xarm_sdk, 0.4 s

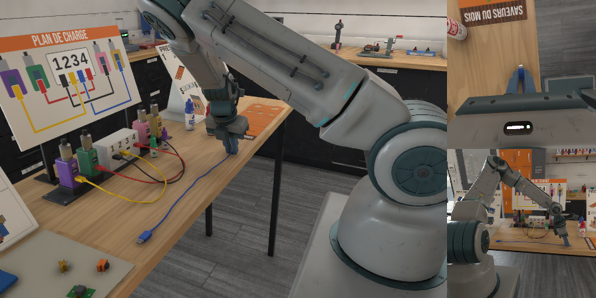R 472 -343 15, 0 -38 -92, -100 1 0, 11. Base. Camera 114 460 427, 39 -82 -42, -90 -43 0
arm.set_servo_cartesian([471.8, -343.0, 15.0, -180.0, -22.4, -90.5])
arm.set_gripper_position(89)
base.move(0.0, 0.0, 0.0)

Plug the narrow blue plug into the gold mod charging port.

arm.set_servo_cartesian([478.1, -342.0, 31.1, -180.0, -22.3, -87.5])
arm.set_gripper_position(0)
base.move(0.1, 0.0, 0.0)
